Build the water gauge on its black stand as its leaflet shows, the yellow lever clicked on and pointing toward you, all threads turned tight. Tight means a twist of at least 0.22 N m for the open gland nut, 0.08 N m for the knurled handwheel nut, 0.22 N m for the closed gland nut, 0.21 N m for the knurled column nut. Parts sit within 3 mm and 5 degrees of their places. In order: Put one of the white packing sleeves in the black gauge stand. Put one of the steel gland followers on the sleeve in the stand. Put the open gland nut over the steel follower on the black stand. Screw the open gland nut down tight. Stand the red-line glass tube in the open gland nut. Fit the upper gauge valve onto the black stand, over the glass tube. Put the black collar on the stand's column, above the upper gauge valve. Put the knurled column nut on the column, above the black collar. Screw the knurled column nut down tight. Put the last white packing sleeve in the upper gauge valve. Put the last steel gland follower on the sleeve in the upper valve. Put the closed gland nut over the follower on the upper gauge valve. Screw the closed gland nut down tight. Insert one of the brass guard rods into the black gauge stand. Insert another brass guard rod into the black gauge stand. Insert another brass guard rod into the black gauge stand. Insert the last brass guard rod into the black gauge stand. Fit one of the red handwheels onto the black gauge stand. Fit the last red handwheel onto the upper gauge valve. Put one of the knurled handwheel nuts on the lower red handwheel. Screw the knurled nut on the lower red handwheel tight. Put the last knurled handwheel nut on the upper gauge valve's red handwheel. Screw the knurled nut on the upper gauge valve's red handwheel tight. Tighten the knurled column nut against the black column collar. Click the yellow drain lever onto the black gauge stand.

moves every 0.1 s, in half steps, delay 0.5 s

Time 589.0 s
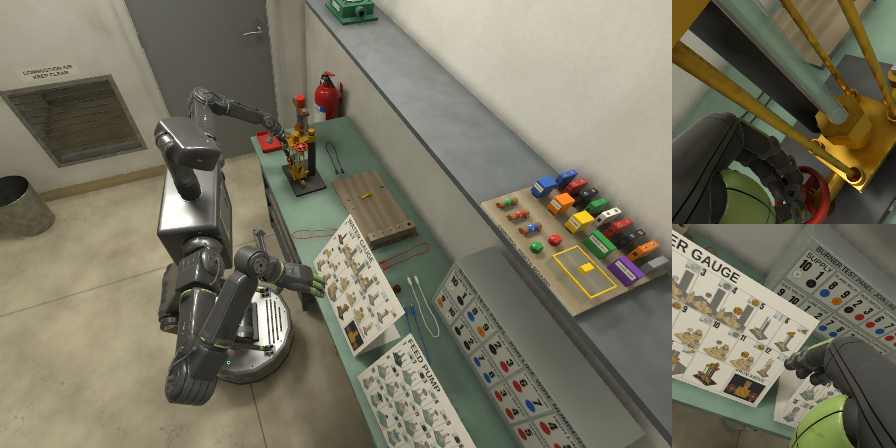C553 R485731361500600500598500520096t515488623i521606624m504606625r487607622l472604602e431716293 L459804576500600500400500498007t516467624i524443625m505447625r490458556l478458551e375718555

L501498496500520500500
L501496493500518500500t498476490m500508496
L501496493500512500500
hold
hold
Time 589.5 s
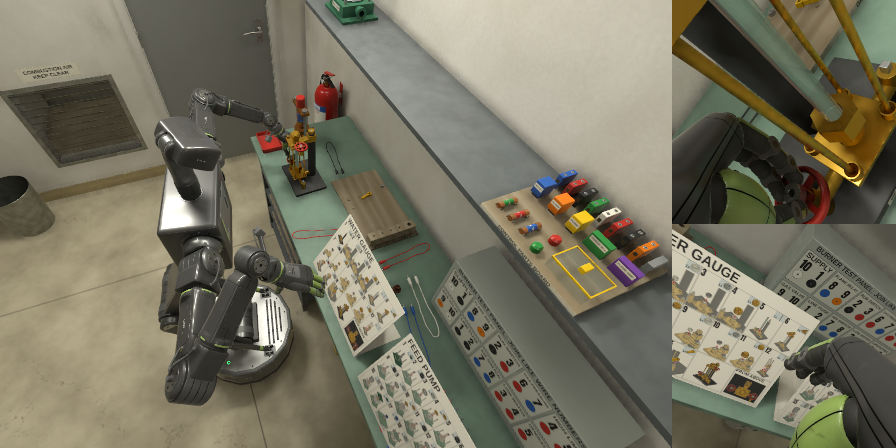C553 R485731361500600499598500520096t515488623i521606624m504606625r487607622l472604602e431716293 L459804576500600500400500510007t517467624i524443625m505448624r490458556l478458551e375719555

Lt497481493i497513495m500506497
Lt498493498i499505498m500502499
Lt500501500i500499500m500499500
Lt500503500i500497500m500497500
Lt500504500i500495500m500495500
